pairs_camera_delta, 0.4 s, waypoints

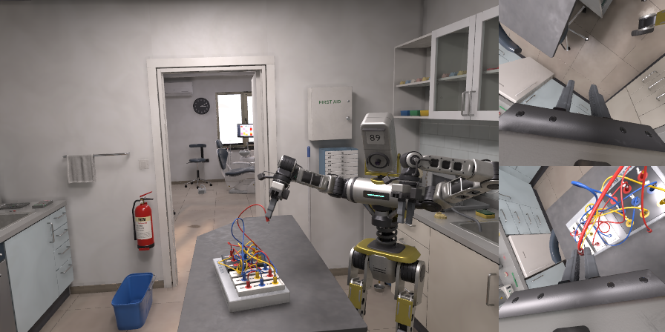R 74 184 1343, -35 92 -18, 13 24 96, 11. L 538 187 1228, -12 99 -4, 90 13 42, 29. Base. Camera 679, -4 -99 -15

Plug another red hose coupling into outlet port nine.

R: position x=-36 y=+85 z=+18 rotation rx=+15.2 ry=-12.5 rz=+9.7 grip=-11 | L: position x=+0 y=+0 z=+0 | base forward=+0 left=+0 turn_left=+0.0
